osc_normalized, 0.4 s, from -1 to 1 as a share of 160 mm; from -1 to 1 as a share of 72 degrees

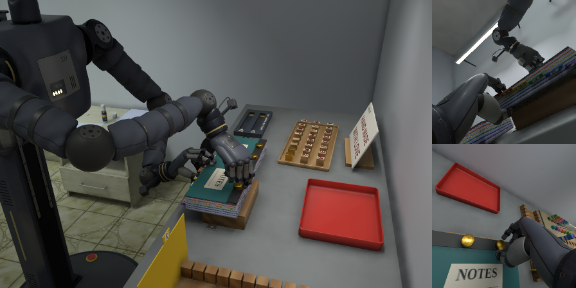R 618 5 894, 0 0 -100, 93 -36 -1, 16, tips 15 25 124, 16 69 125, 6 44 74, -10 40 66, -22 39 59. L 501 114 848, 99 2 -17, -17 -1 -99, 35, tips 15 -21 124, 23 -71 125, 6 -71 125, -11 -43 55, -22 -42 51. Base. Camera 846 -816 1433, -29 84 -45, 95 32 -2

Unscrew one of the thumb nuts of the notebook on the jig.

[-0.001, 0.006, -0.021, 0.003, 0.000, -0.055, 0.79, 0.001, 0.037, -0.001, 0.002, -0.045, 0.001, 0.000, 0.000, 0.000, 0.000, 0.000, 0.000, 0.000, 0.000, 0.000, 0.000, 0.000, 0.000, 0.000, 0.000, 0.000, 0.59, 0.000, 0.000, 0.000, 0.000, 0.000, 0.000, 0.000, 0.000, 0.000, 0.000, 0.000, 0.000, 0.000, 0.000, 0.000, 0.000, 0.000, 0.000]
